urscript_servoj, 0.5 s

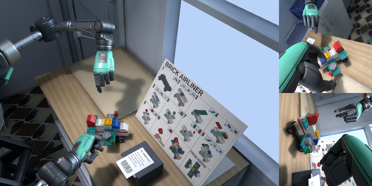R joints 59 70 -48 124 98 -32 -62, 519 -111 962, 65 28 -71, -4 94 34, 0, tips 21 44 80, 17 47 124, 6 44 75, -10 40 66, -22 39 60. L joints 109 48 -79 86 125 -86 -52, 515 146 1034, -2 0 -100, 8 100 0, 34, tips 15 -13 125, 15 -80 125, 6 -43 74, -10 -41 66, -21 -39 60. Torso joints 187. Base. Camera 622 -628 1717, 4 72 -69, 100 -6 0
servoj([1.0236, 1.2214, -0.8325, 2.1579, 1.7167, -0.5521, -1.0795]) # right
rq_move(255) # right
set_thumb([0.021, 0.044, 0.080]) # right
set_index([0.017, 0.047, 0.124]) # right
set_middle([0.006, 0.044, 0.075]) # right
set_ring([-0.010, 0.040, 0.066]) # right
set_little([-0.022, 0.039, 0.060]) # right
servoj([1.9012, 0.8461, -1.3829, 1.5010, 2.1743, -1.4933, -0.9100]) # left
rq_move(165) # left
set_thumb([0.015, -0.013, 0.125]) # left
set_index([0.015, -0.080, 0.125]) # left
set_middle([0.006, -0.043, 0.074]) # left
set_ring([-0.010, -0.041, 0.066]) # left
set_little([-0.021, -0.039, 0.060]) # left
set_torso([0.187])
set_base([0.000, 0.000, 0.0000])

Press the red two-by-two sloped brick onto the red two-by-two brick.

halt
